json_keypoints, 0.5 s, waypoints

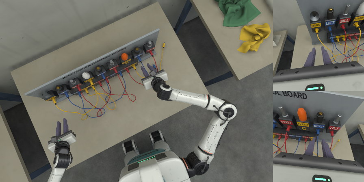R 627 -171 246, 71 7 -70, 9 -100 0, 29. L 487 382 239, 70 9 -70, 13 -99 0, 26. Base. Camera 398 -32 1284, 11 -4 -99, -34 -94 0
{"right": {"points": [541.8, -179.5, 330.3, 624.6, -146.8, 246.2, 629.2, -195.6, 246.0]}, "left": {"points": [403.0, 370.7, 323.6, 490.4, 358.5, 239.1, 484.4, 404.6, 239.0]}, "base": [0.0, 0.0, 0.000]}

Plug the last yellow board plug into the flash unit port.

{"right": {"points": [499.2, -256.1, 313.6, 585.1, -235.9, 228.6, 582.3, -284.8, 228.3]}, "left": {"points": [403.1, 370.1, 323.8, 490.5, 358.0, 239.3, 484.5, 404.1, 239.2]}, "base": [0.1, 0.0, 0.000]}
